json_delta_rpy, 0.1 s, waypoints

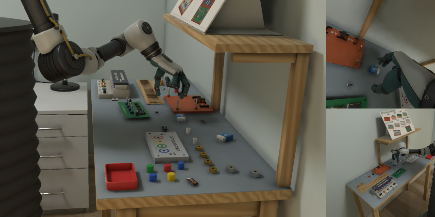R 408 -452 91, 1 0 -100, 39 -92 0, 63, tips 15 8 124, 24 86 125, 6 86 125, -10 40 66, -21 40 59. Base. Camera -784 -1100 474, 83 47 -31, 50 -86 4

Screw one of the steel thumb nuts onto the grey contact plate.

{"arm": {"position": {"x": -0.4, "y": 0.2, "z": 0.4}, "rotation": {"roll": -0.2, "pitch": 0.3, "yaw": 0.8}, "thumb": {"thumb_x": 0.1, "thumb_y": 0.6, "thumb_z": 0.0}, "index": {"index_x": 0.0, "index_y": -0.2, "index_z": 0.0}, "middle": {"middle_x": 0.0, "middle_y": 0.5, "middle_z": 0.0}, "little": {"little_x": -0.7, "little_y": 0.1, "little_z": -0.4}}, "base": {"forward": -7.0, "left": -21.9, "turn_left": 0.0}}
